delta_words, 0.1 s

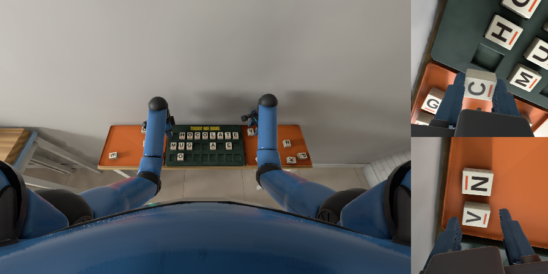R 269 764 456, 0 100 0, 40 0 -91, 51. L -198 752 430, -1 100 0, 27 0 -96, 37. Base. Head 0 62. Camera 821, 0 88 47, 100 0 0

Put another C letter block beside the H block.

R right 33 down 1 away 10 cw 13 L right 20 down 1 near 1 cw 13 close 37 B500500500
